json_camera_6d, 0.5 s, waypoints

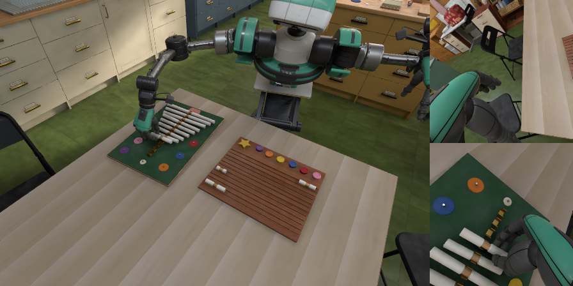R -244 -33 1041, 17 47 87, -46 82 -35, 10, tips 14 33 124, 24 58 126, 6 59 125, -10 43 56, -22 42 51. L 594 -116 763, -2 71 70, 8 -70 71, 96, tips 15 12 123, 21 -106 124, 4 -106 125, -13 -107 122, -28 -104 102. Base. Camera 760, 2 -71 -70
{"right": {"position": [-0.244, -0.033, 1.041], "rotation": [0.873, 0.339, -0.350, -0.458, 0.817, -0.351], "gripper": 0.010, "thumb": [0.014, 0.033, 0.124], "index": [0.024, 0.058, 0.126], "middle": [0.006, 0.059, 0.125], "ring": [-0.010, 0.043, 0.056], "little": [-0.022, 0.042, 0.051]}, "left": {"position": [0.594, -0.116, 0.763], "rotation": [-0.997, -0.069, 0.042, 0.078, -0.698, 0.712], "gripper": 0.096, "thumb": [0.015, 0.012, 0.123], "index": [0.021, -0.106, 0.124], "middle": [0.004, -0.106, 0.125], "ring": [-0.013, -0.107, 0.122], "little": [-0.028, -0.104, 0.102]}, "base": [0.000, 0.000, 0.000]}

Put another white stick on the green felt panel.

{"right": {"position": [-0.243, -0.021, 1.052], "rotation": [0.873, 0.340, -0.350, -0.458, 0.816, -0.351], "gripper": 0.000, "thumb": [0.017, 0.048, 0.120], "index": [0.022, 0.050, 0.123], "middle": [0.006, 0.053, 0.123], "ring": [-0.010, 0.044, 0.055], "little": [-0.021, 0.042, 0.051]}, "left": {"position": [0.594, -0.117, 0.763], "rotation": [-0.997, -0.069, 0.042, 0.078, -0.698, 0.712], "gripper": 0.096, "thumb": [0.015, 0.012, 0.123], "index": [0.021, -0.106, 0.124], "middle": [0.004, -0.106, 0.125], "ring": [-0.013, -0.107, 0.122], "little": [-0.028, -0.104, 0.102]}, "base": [0.000, 0.000, 0.000]}
